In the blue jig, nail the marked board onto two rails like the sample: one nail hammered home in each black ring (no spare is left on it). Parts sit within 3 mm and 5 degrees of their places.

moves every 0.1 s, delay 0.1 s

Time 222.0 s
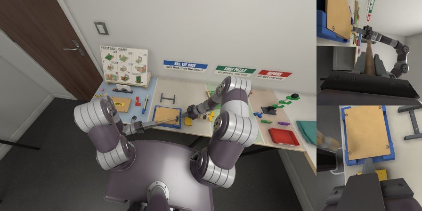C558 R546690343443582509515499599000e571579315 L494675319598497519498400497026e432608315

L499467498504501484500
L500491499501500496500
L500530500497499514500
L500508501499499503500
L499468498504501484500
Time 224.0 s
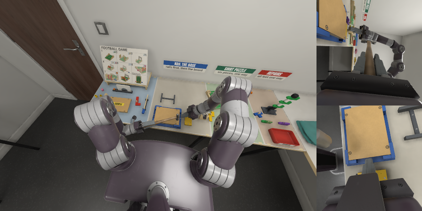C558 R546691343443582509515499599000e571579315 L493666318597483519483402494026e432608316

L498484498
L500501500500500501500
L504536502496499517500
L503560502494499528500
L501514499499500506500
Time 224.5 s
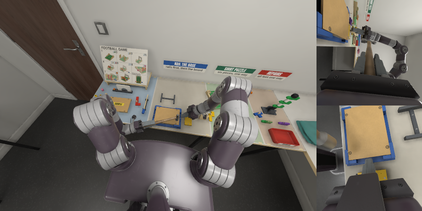C558 R546690343443582509515499599000e571579315 L493676319598502519503400498026e432607315

L498457497505501479500
L500487499502500494500
L500538501496499518500
L500509501499499504500
L498458496504501479500
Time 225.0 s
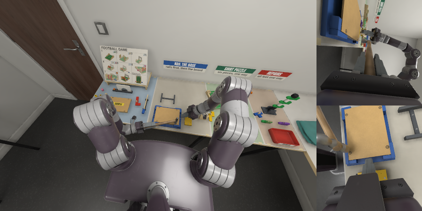C558 R546690343443582509515499599000e571579315 L493675319598500519501400497026e432607316

L500488499501500494500
L500540501496499519500
L501509499500500504500
L499457497505501479500
L500487499501500494500
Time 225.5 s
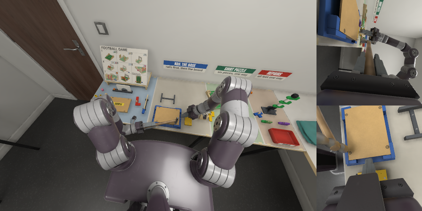C558 R546691343443582509515499599000e571579315 L493669319598490518491401495026e432607316

L499539501496499518500
L500509499500500504500
L498450497506501476500
L496447496505501475500
hold
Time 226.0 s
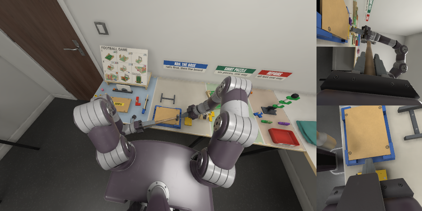C558 R546691343443582509515499599000e571579315 L492664318597481518482402493026e432607316

L499495499501500497500
hold
hold
hold
L500493500499500496500
L500490502498499494500
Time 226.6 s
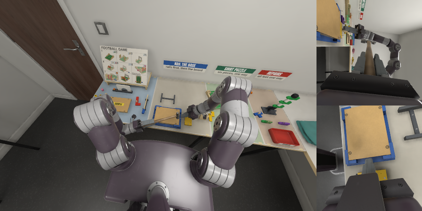C558 R546690343443582509515499599000e571579315 L492663319596480518481402493026e432607316

hold
L502503499499500501500
L506546501496500522500
L504576500493500536500
L501516500498500507500
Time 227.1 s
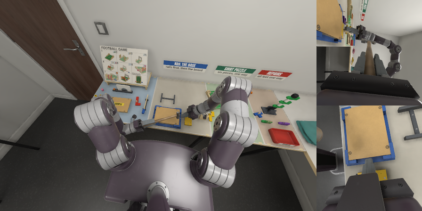C558 R546690343443582509515499599000e571579315 L494674320598498519499400499026e433607316

L497447498505500474500
L500486500502500496500
L500548499496500523500
L501511499499500505500
L498445498505500473500
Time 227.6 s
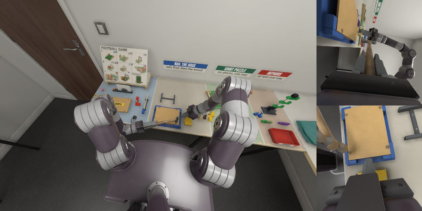C558 R546690343443582509515499599000e571579315 L494679320598505519505400500026e432608317

L500485500501500495500
L499549499495500523500
L500511499499500505500
L497446499506500474500
L500485500502500495500
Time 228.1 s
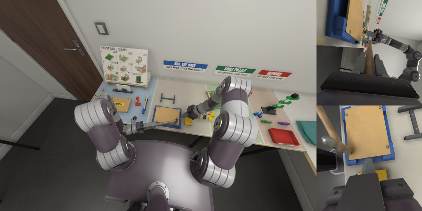C558 R546690343443582509515499599000e571579315 L494673320598496519496400499026e433607316

L499547499495500522500
L501512498499500505500
L498447498506500474500
L501483500502500494500
L499549499495500523500
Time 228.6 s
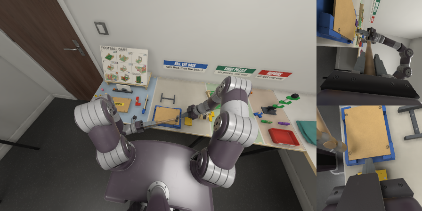C558 R546691343443582509515499599000e571579315 L494667320597487519487401497026e433607317

L500512499499500505500
L497438496507501470500
L495436497506501471500
hold
L498493499501500496500
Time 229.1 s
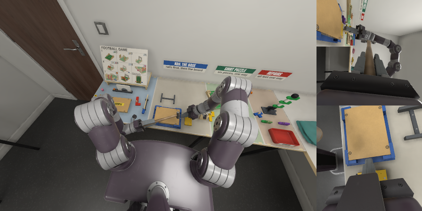C558 R546691343443582509515499599000e571579315 L493661319596477518477403495026e432607317

L499497499
hold
hold
L501479501498500500500
L504475504495500505500
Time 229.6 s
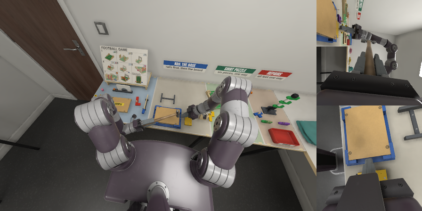C558 R546691343443582509515499599000e571579315 L493658319596477519478403496026e433603316

L507546502491500524500
L502608497491501536500
R500500500 L500527499498500508500
L498419502506499475500
L501478500501500498500
